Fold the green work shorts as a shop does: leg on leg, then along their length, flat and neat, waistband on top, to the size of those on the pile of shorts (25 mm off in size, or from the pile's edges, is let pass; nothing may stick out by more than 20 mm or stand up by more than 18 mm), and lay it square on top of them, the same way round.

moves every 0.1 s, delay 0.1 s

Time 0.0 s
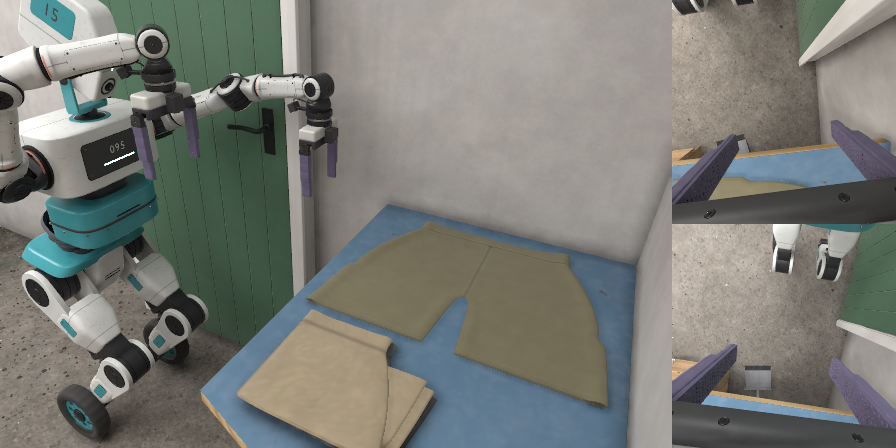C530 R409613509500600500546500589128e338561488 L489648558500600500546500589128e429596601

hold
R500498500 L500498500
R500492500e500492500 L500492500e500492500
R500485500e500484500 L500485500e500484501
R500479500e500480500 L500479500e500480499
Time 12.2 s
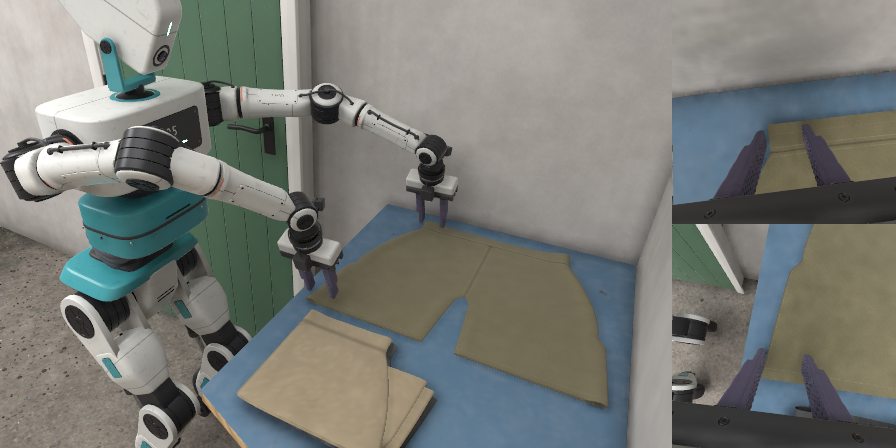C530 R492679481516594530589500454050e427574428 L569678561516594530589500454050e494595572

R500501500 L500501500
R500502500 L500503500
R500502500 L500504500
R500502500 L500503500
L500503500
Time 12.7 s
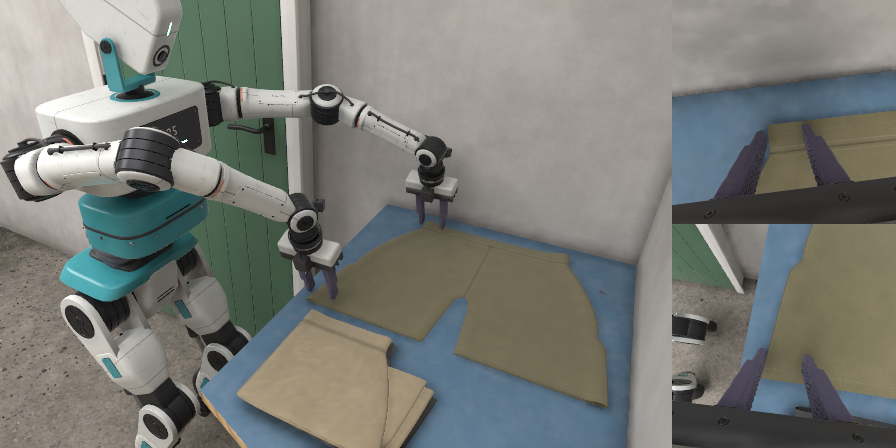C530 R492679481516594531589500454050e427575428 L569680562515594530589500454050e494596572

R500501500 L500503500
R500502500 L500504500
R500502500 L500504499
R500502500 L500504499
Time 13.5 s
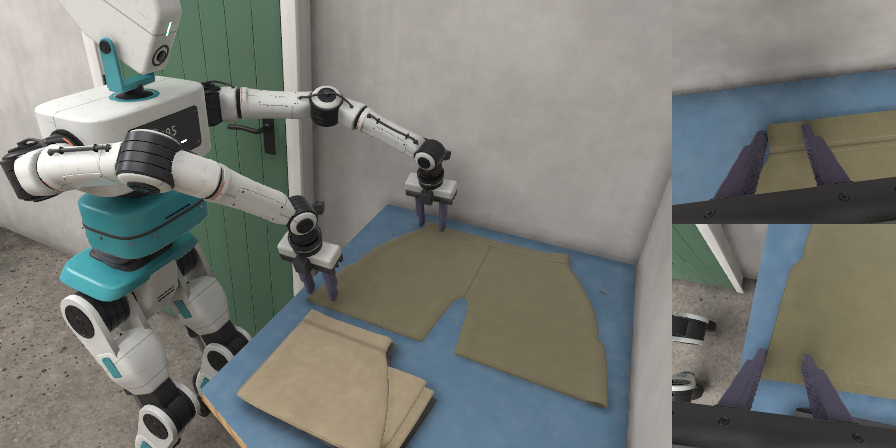C530 R492681481516594530589500454050e428576428 L570681561517594530589499454050e494597572

hold
R501502500 L499505500
R501502500
hold
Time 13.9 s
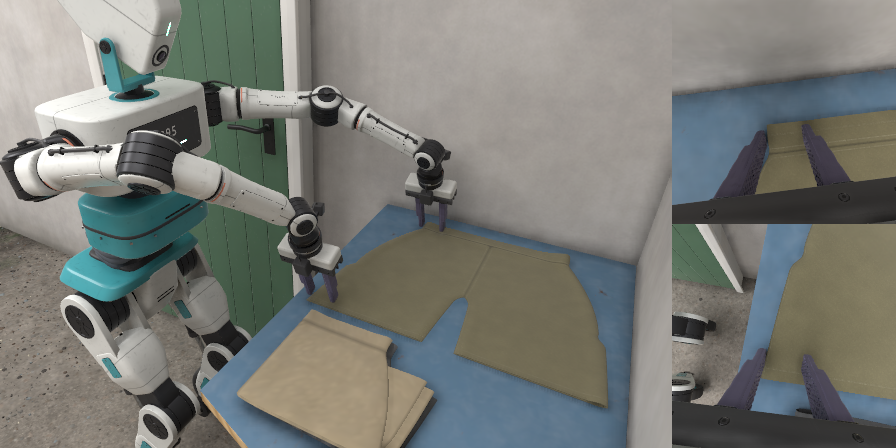C530 R492681481516594530589500454050e428576428 L570681561517594530589499454050e494597572

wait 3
L499506500500500501495
hold
L499505500
hold
hold
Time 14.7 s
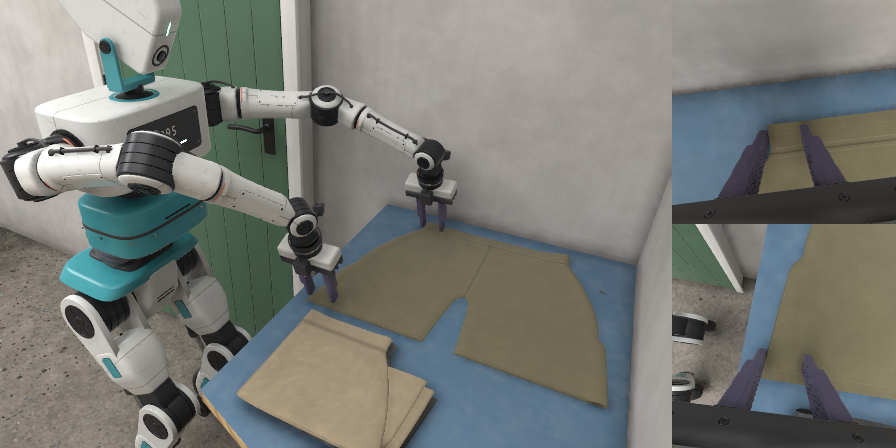C530 R492681481516594530589500454050e428576428 L570681561517594530589499454045e494597572

hold
L499505501501500502495
hold
L498505501500500501495
hold
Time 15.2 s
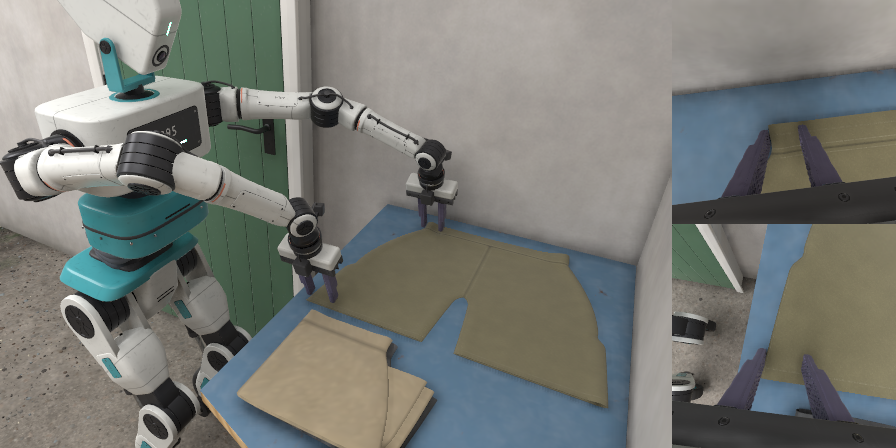C530 R492681481516594531589500454050e428576428 L570681561517594530589499454035e494597572

L497506502501500501495
hold
L498505502501500502494
hold
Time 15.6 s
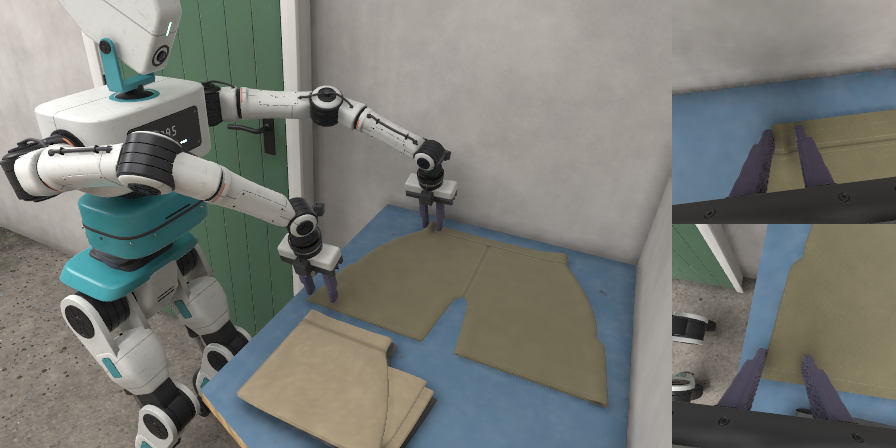C530 R492681481516594531589500454050e428576428 L570681561518594530589498454025e494597572

L497506502500500502495
hold
L497506503501500501494
hold
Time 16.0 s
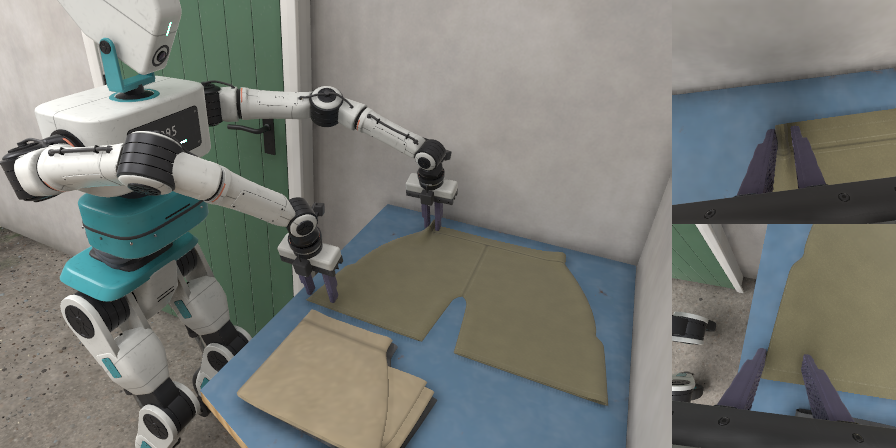C530 R492681481516594531589500454050e428576428 L570681561517594529589498454015e494597572

L498506503501500502495
hold
L498506503501500501497
hold
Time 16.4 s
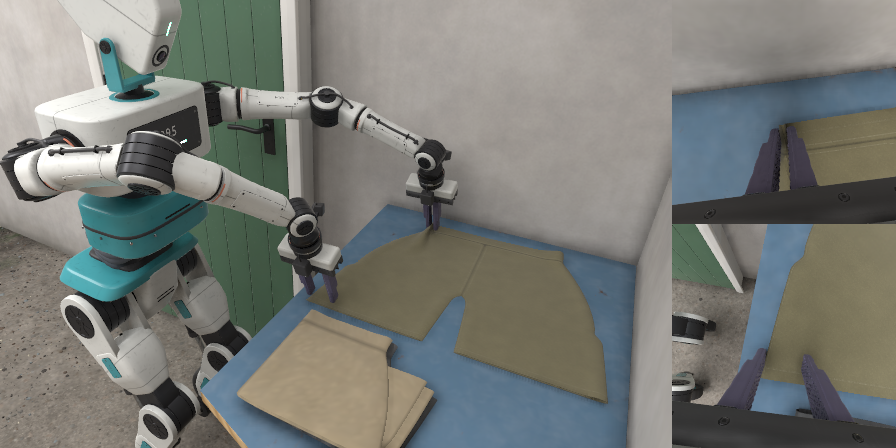C530 R492681481516594531589500454050e428576428 L570681561517594530588499453008e494597572

hold
hold
hold
hold
L498505503
hold
L498506503
hold
hold
hold
hold
hold
hold
L498505503
hold
L498506503
hold
hold
hold
hold
hold
hold
L498505503
hold
L498506503
hold
hold
hold
hold
hold
hold
hold
L498505503
hold
L498506503
hold
hold
hold
hold
hold
hold
hold
hold
L498505503
hold
L498506503
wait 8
L498505503
hold
hold
hold
R500502500
R500504500
R500505500
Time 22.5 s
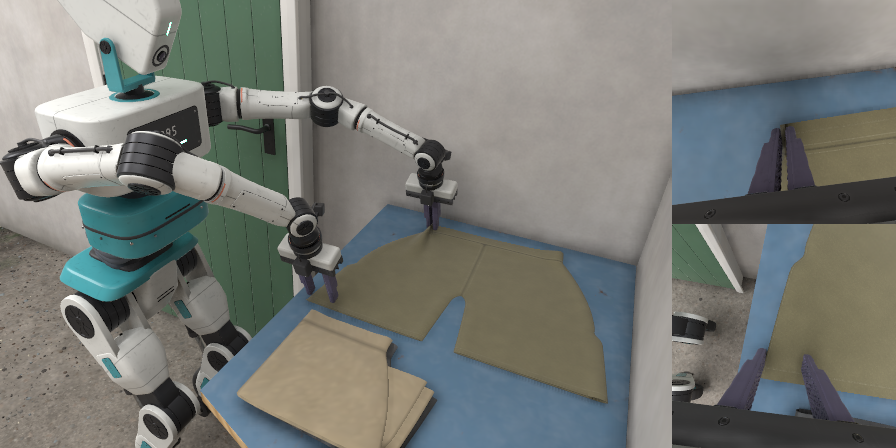C530 R492682481516594531589500454050e428577428 L570681561517594530588499453007e494597572

hold
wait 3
R500504500500500501495
hold
hold
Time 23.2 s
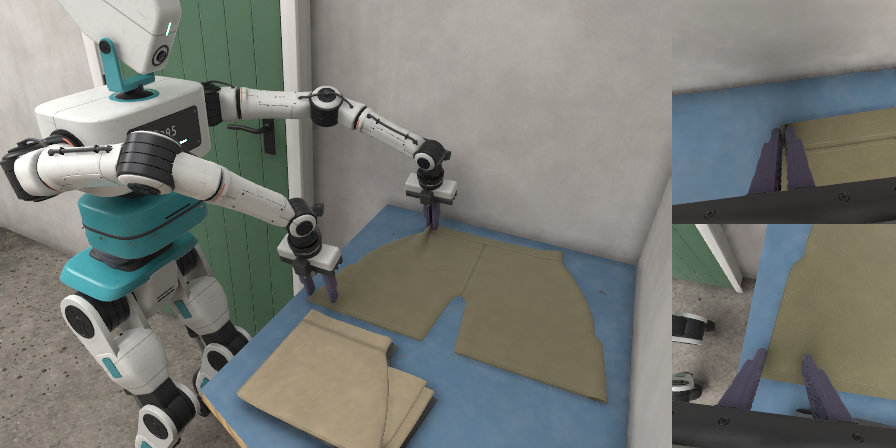C530 R492682481516594530589500454050e428576428 L570681561517594530588499453007e494597572

hold
hold
hold
R499504501500500501495
hold
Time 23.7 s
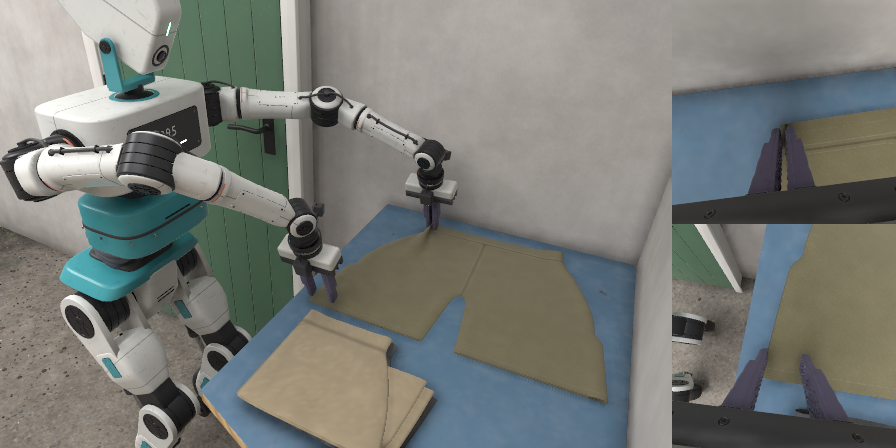C530 R492682481517594530589499454040e428576428 L570681561517594530588499453007e494597572

R499504501
hold
R499504501500499501495
hold
R499505501500500501500
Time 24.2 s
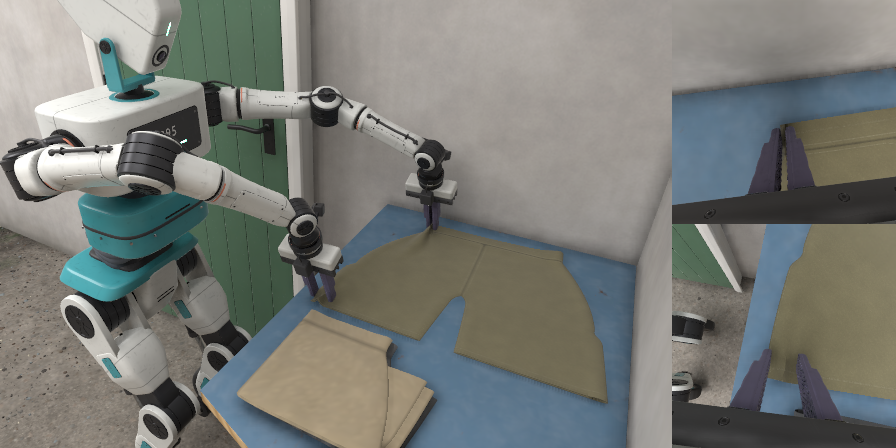C530 R493682481517594530589499454035e428577428 L570681561517594530588499453007e494597572

R499504501
R499504501500500501495
L498505502
hold
R498503501
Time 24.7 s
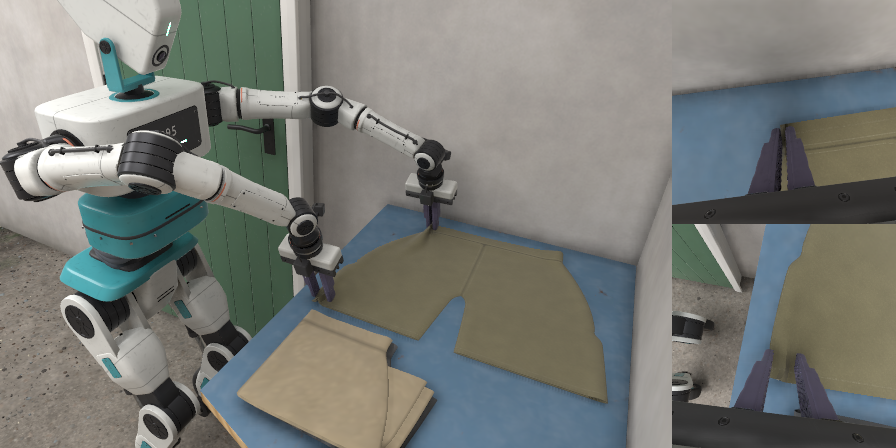C530 R493682481517594530589499454030e428576428 L570681561517594530588499453007e494597572

hold
R499504501
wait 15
R499505501
hold
R498504501
hold
hold
R499504500500500501494
hold
hold
hold
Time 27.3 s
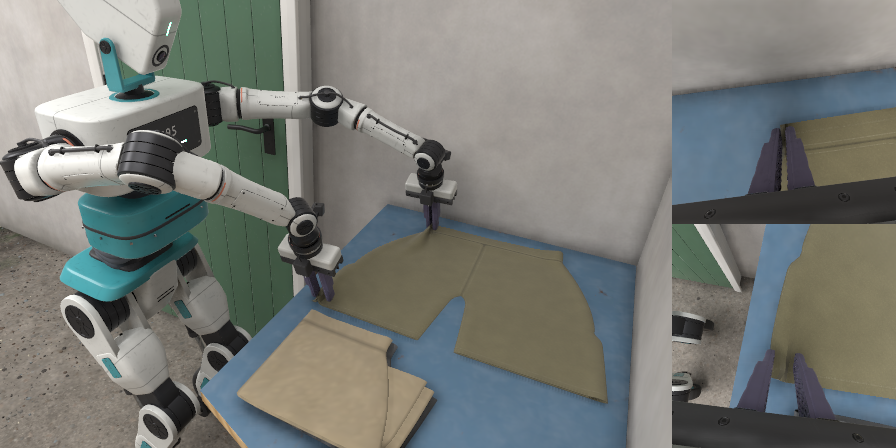C530 R493682481517594530589499454025e428576428 L570681561517594530588499453007e494597572

R498505501
hold
R498504501500500501495
hold
hold
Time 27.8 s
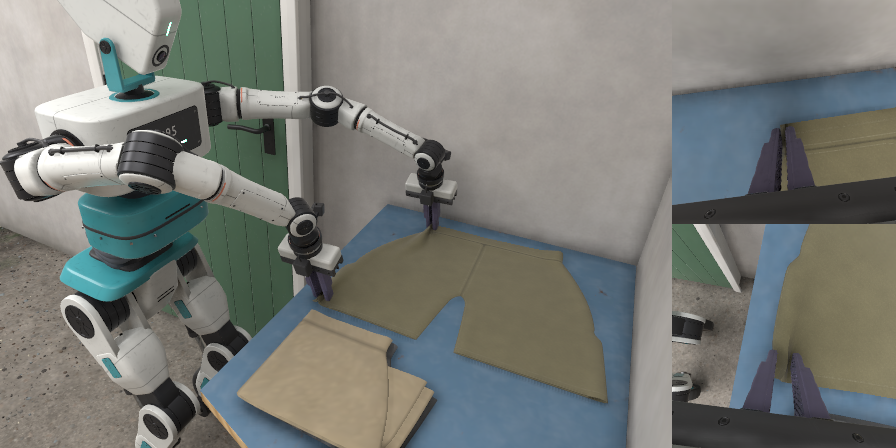C530 R493682481517594530589499453020e428576428 L570681561517594530588499453007e494597572

R498505501
R498505501500499501495
hold
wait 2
R498504500500500502494
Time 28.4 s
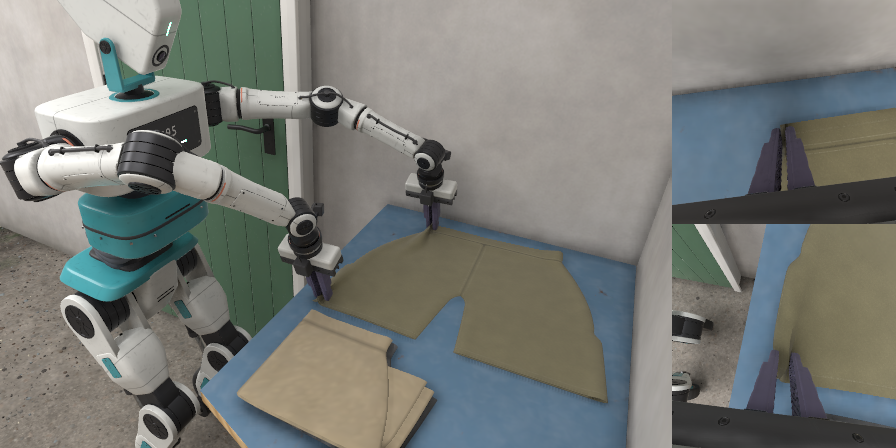C530 R493682481517594530589498454016e428576428 L570681561517594530588499453007e494597572

hold
R498505501
hold
R498505501500500501497
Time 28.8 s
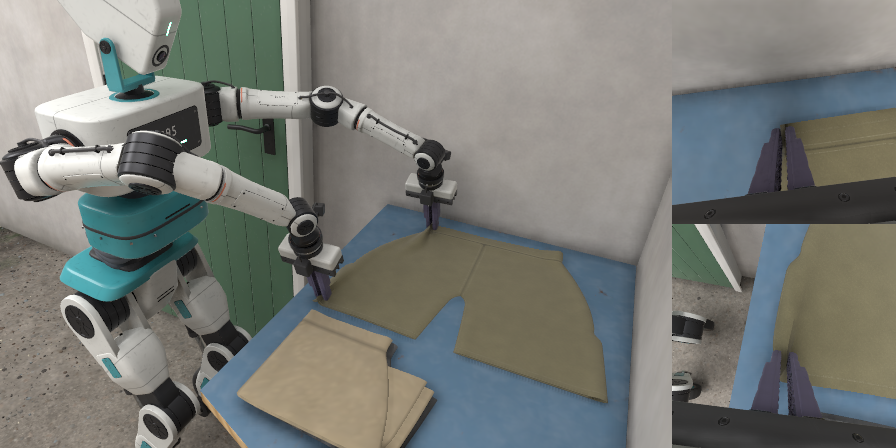C530 R493682481517594530589499454010e428577428 L570681561517594530588499453007e494597572

R498505501500500501505
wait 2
R498505501500500501490
R498504501
hold
R498505501
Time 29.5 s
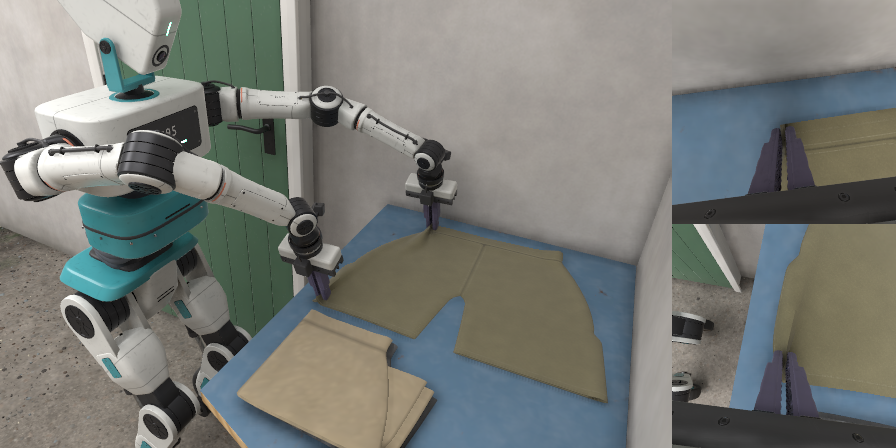C530 R493682481517594530588499453004e428576428 L570681561517594530588499453007e494597572

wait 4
R498504501
hold
hold
hold
R499501500 L498503502
R499496500 L498501502
R500491500 L499498503
R501488499 L499495502500499501500
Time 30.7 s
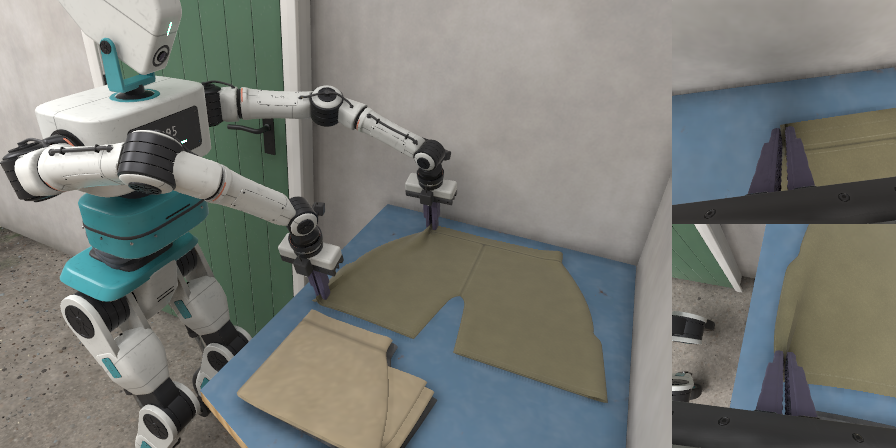C530 R493680481516594530589499454004e428575428 L570681561517594530588499453007e494596572

R502486499 L500492502
R503484499 L500491501500500501500
R502483498 L500490501
R502482498 L500490501
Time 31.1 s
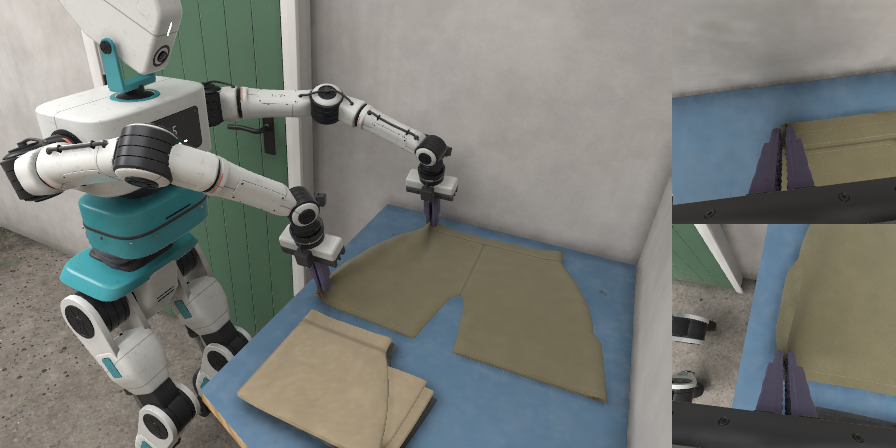C530 R494674481516594530589500454004e426572427 L569678561515594530589500454007e494595573

R502482499501499501500 L499490501
R503482499 L499490501
R503482499 L500490500
R502482499 L500490500
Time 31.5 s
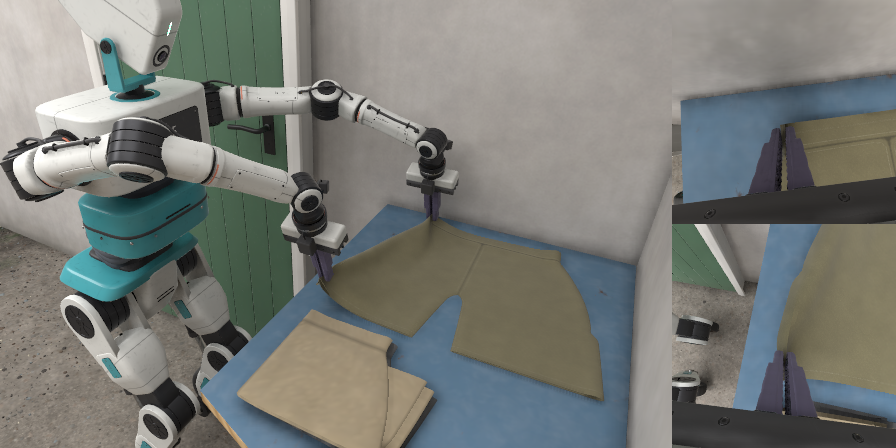C530 R495666480515594531589501454004e425569427 L569673562515594530589500454007e493592574

R502483499 L500490500
R502484498 L500491501
R502486498 L500492501
R502487499 L500493501500500501500
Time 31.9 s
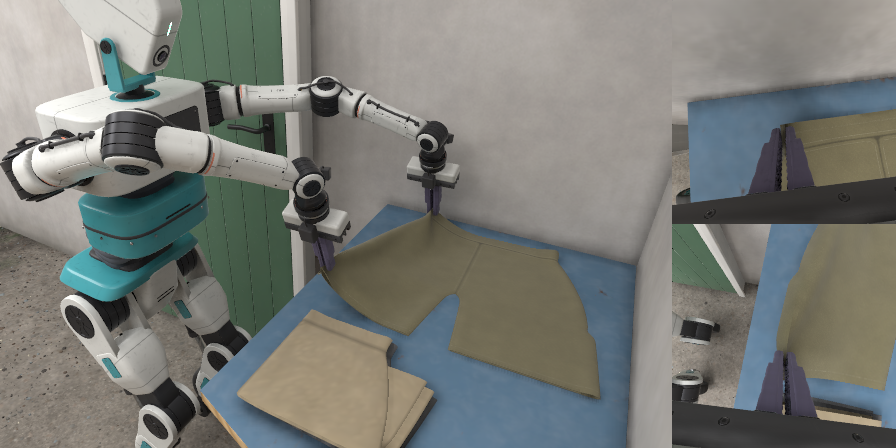C530 R496658479515594531589500454004e423566426 L569669562515594530589500454007e493590575

R501489500 L500494500
R501491500 L500495500
R501495499
hold
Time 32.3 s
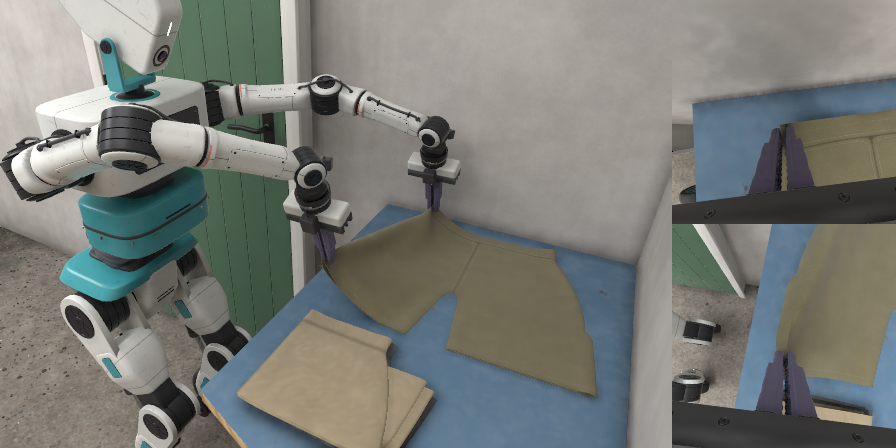C530 R496654479515594531589501454004e423565426 L569666562514594530589501454007e493590574

R500500500
hold
hold
L500499500501499500497
hold
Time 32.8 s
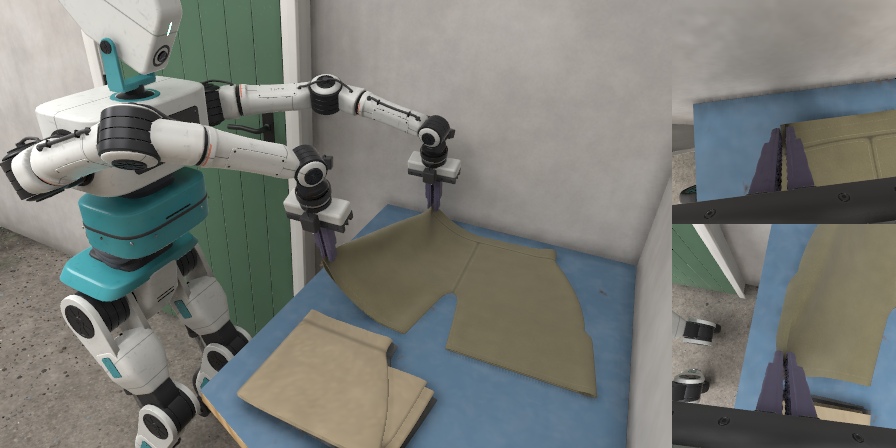C530 R496654479515594531589501454004e423565426 L569666562514594531589501454007e493590574

L500500500500500500500
hold
hold
hold
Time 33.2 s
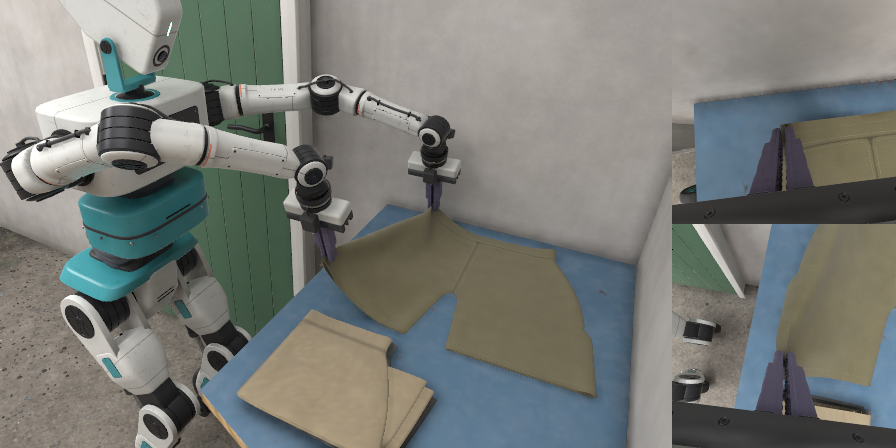C530 R496654479515594531589501454004e423565426 L569666562514594530589501454006e493590574

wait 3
B497500500
B487500500
B473500500
B460500500
L498498501 B450500500
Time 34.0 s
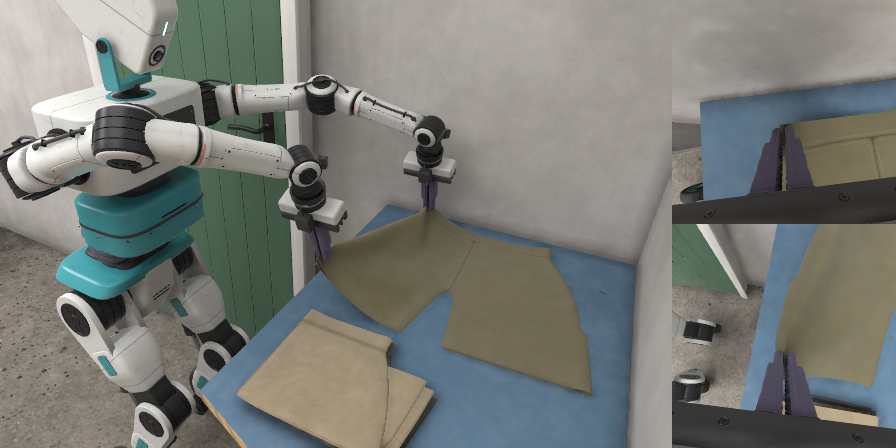C530 R490654483515594531589501454004e413565431 L562667565514594531589502454006e484590579

B444500500
B441500500
B442500500
B447500500
